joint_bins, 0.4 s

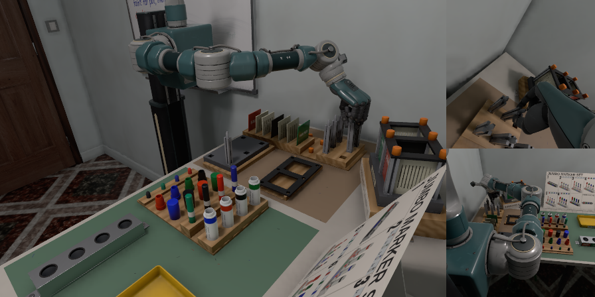R joints 89 6 -90 66 55 -72 66, 686 100 116, 1 0 -100, 100 0 1, 4, tips 15 32 124, 16 58 125, 6 44 72, -10 40 63, -21 39 57. Torso joints 646. Base. Camera 978 -740 490, -63 62 -46, 73 68 -8

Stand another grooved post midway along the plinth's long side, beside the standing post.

143 128 140 127 139 113 117 0 128 129 128 128 128 128 128 128 125 128 128 125 128 128 126 128 128 128 128
